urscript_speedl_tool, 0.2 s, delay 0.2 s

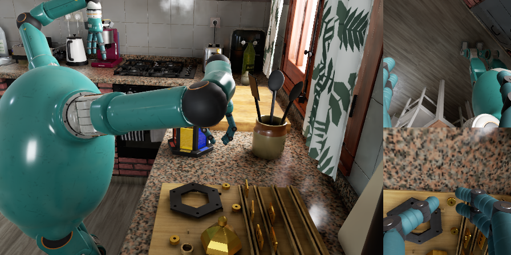R 100 428 905, 7 100 1, 99 -8 11, 21, tips 0 -19 146, 12 18 147, -12 19 147. L -401 254 1374, 0 100 0, 58 0 -81, 126, tips 0 75 145, 12 -74 147, -12 -74 147. Base. Camera 580, 1 40 92, 100 -3 0

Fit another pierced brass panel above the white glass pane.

speedl(in_tool([-0.218, 0.119, 0.080, 0.02, -0.01, 0.19]), a=5) # right
rq_move(213) # right
set_thumb([0.000, 0.000, 0.000]) # right
set_index([0.000, 0.000, 0.000]) # right
set_middle([0.000, 0.000, 0.000]) # right
speedl(in_tool([0.000, 0.000, 0.000, 0.00, 0.00, 0.00]), a=5) # left
rq_move(0) # left
set_thumb([0.000, 0.000, 0.000]) # left
set_index([0.000, 0.000, 0.000]) # left
set_middle([0.000, 0.000, 0.000]) # left
set_base([0.000, 0.000, 0.00])
